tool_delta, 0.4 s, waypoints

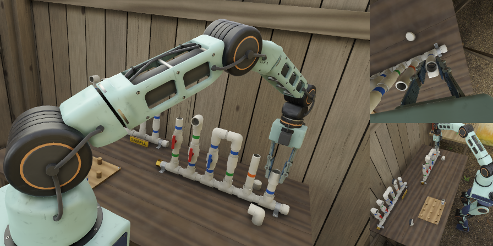R 361 420 678, 1 100 -1, 84 -1 -54, 33. Base. Camera 564, 5 37 93, 99 -12 0

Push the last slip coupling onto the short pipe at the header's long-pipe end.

R500499522500500500488 B500500500
